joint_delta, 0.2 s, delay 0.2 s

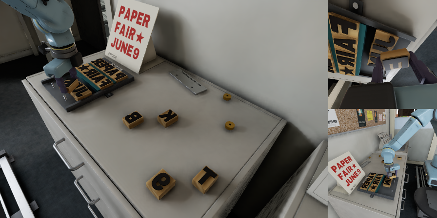R joints -52 43 -23 99 9 50 63, 484 318 65, -1 -1 -100, -85 -53 1, 49. Torso joints 410. Base. Camera 305 -266 434, 53 52 -67, 71 -70 2

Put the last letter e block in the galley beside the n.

R433598416347554609772490 B500500500
